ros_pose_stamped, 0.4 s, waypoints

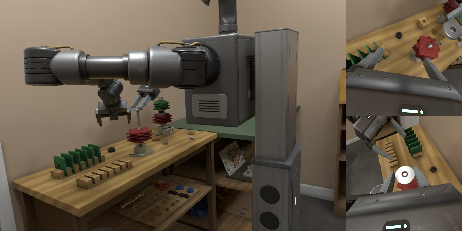R 519 -37 231, 15 75 -64, 98 -20 0, 50. L 530 106 187, 50 -50 -71, -70 -71 0, 110. Base. Camera -313 910 418, 55 -82 -19, -84 -55 -6
right_pose: {position: {x: 0.5193, y: -0.0373, z: 0.2307}, orientation: {x: -0.701, y: -0.575, z: -0.326, w: 0.268}}
right_gripper: {position: 0.0496}
left_pose: {position: {x: 0.5298, y: 0.1061, z: 0.1871}, orientation: {x: 0.855, y: -0.351, z: 0.353, w: 0.146}}
left_gripper: {position: 0.1100}
base: {forward: 0.0000, left: 0.0000, turn_left: 0.000}

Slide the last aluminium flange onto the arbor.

right_pose: {position: {x: 0.5196, y: -0.0371, z: 0.1953}, orientation: {x: -0.701, y: -0.575, z: -0.327, w: 0.268}}
right_gripper: {position: 0.0460}
left_pose: {position: {x: 0.5298, y: 0.1061, z: 0.1871}, orientation: {x: 0.855, y: -0.351, z: 0.354, w: 0.146}}
